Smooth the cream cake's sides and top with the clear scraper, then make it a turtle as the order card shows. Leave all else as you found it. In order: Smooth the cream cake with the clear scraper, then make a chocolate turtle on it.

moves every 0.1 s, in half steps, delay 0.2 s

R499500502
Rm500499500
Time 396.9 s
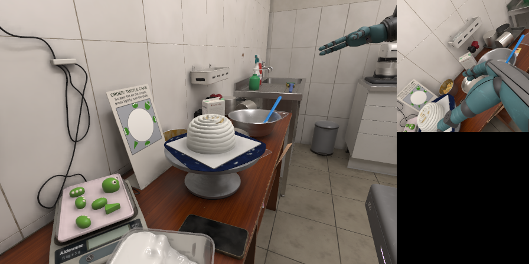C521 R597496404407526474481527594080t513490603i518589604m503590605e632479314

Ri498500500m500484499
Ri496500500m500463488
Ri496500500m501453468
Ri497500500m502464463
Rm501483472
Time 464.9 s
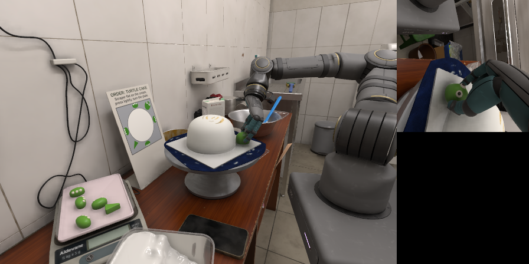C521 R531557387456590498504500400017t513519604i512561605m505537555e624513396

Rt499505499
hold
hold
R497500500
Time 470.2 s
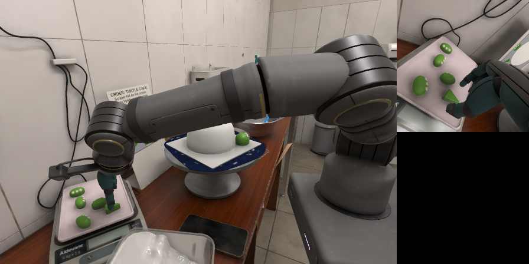C521 R449571341491599496461500592023t513514604i513564605m505537562e544510314

Rt501500500i500498500m500500501
Rt501511498i501489498m500500499
Rt499495501i499506501m500500501
Rt499496501
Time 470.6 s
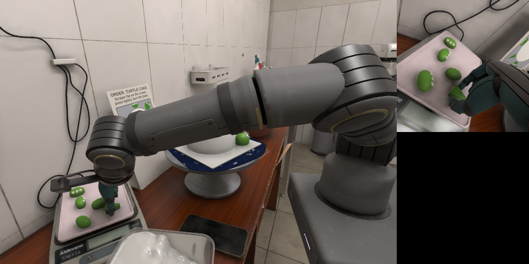C521 R449575340491599496461500592012t513521604i513556605m505536562e543512313

hold
Rt500502500i500498500
Rt500506500i500496500
R500500503i500496500
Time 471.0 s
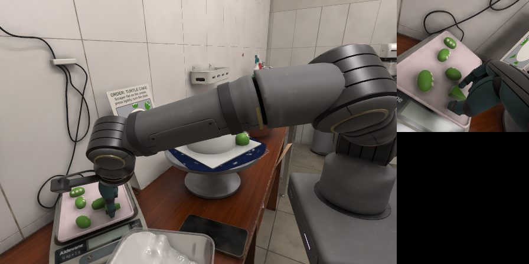C521 R449575340491599496461500592017t512518604i513560605m505536563e543512313

Rt500505500i500496500
Rt500504500i500496500
Rt500503500i500496500
Rt500504500i500496500
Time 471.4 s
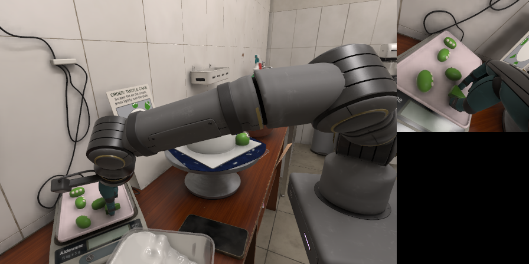C521 R449575340491599496461500592009t513525604i513555605m505536563e543512313

Rt500504500i500496500
Rt500502500
Rt500503499i500496499m500500499
R499498502m500500497
R499492502t500505499i501495499
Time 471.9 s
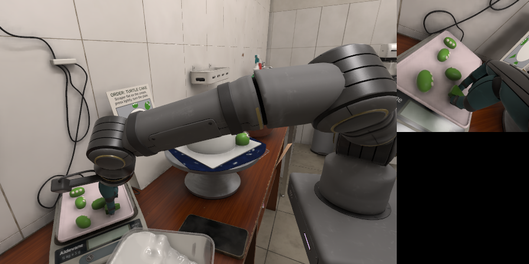C521 R449575340491599496461500592004t513527605i513552606m505536563e543512313

R500482503m500500497
R502470504m500500497
R503462502
R503460502
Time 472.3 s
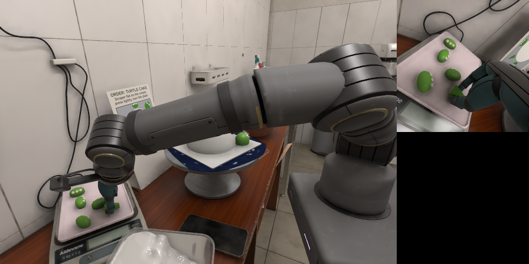C521 R449574340491599496461500592003t513528605i513551606m505537560e543512313

R502462501
R500474503500502500500
R500488503
R500496503
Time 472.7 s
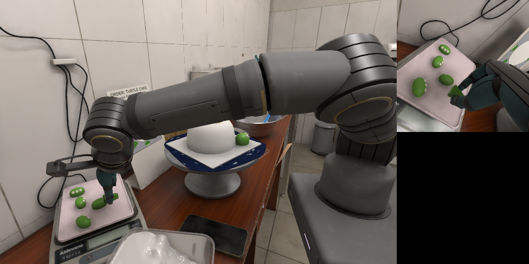C521 R450568340491599496461500592003t513528605i513551606m505537558e544509314

hold
hold
R500488507498484489500
R498478513495466476500t501505498i501495498
R495474526491442461500m500500499
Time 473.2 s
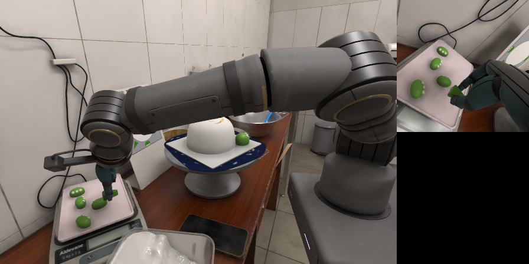C521 R450566341491599496462500592003t513528605i513551606m505537558e544509314

R496482536489426454500t501506498
R497490545486414452500
R502494548483408455500
R508494553481404461500i500494499
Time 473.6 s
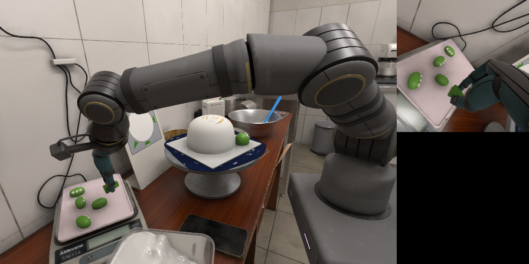C521 R450563344511599493439513578003t513528604i514551605m505537557e541505323

R516492556479404467500m500500499
R526490559477402473500
R534488562477402478500i501494498e491500570
R543482566473400485500e499494569
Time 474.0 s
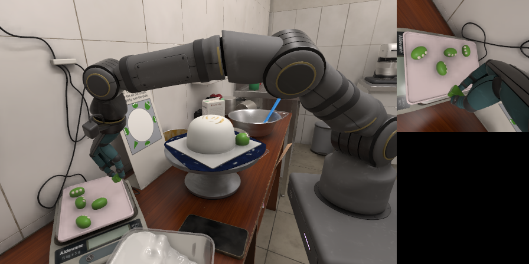C521 R452562352539592498413537533003t513528604i513551606m505537557e535505338

R551478570472400491500e505492568
R560474574467400498500
R568472577466402502500
R575470580463404510500
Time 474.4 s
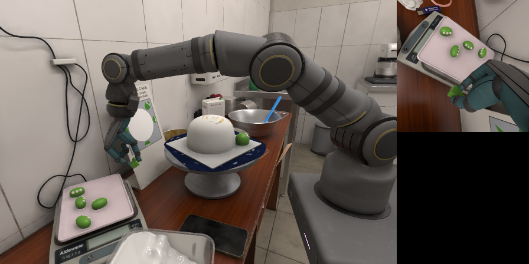C521 R459559364546588510416547474003t513528604i513551605m505537556e534504351

R580468581461406516500
R584470582459408522500
R582476578458412526500
R571494565460422528500
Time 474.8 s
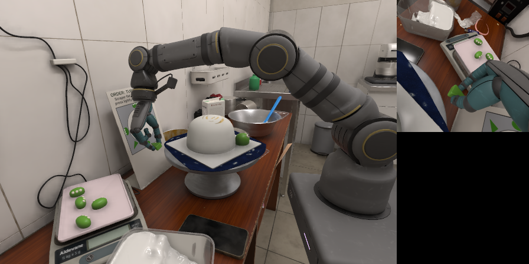C521 R471555377534593514445532423003t513528604i513551605m505537556e539501363

R557508547467438525500
R535520526478462516500
R519526511490482507500
R509528502496494502500
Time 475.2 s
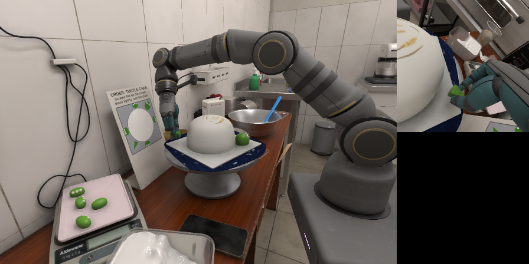C521 R483552389514599503485505401003t513528604i513551605m505537556e543500373

R506528499
R504518501
hold
hold
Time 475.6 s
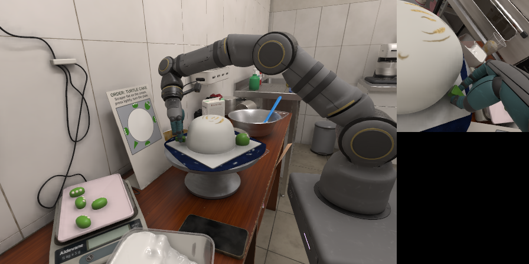C521 R485557390510599499493500400003t513528604i513551605m505537556e544501375

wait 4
R498500499
hold
hold
hold
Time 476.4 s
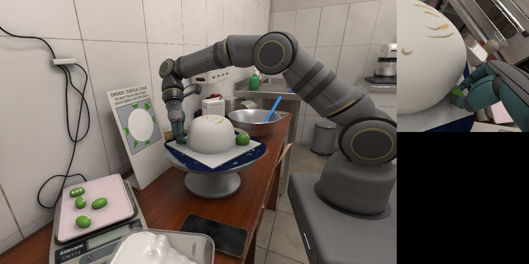C521 R485558390510599499493500400003t513528604i513551605m505537556e544500375

hold
R500498500t500503499i500497499
R500496500t499500500i500499500
R500494500t500499500i500501500
R500490500t500498500i500502500
R500478500t501498500i500502500
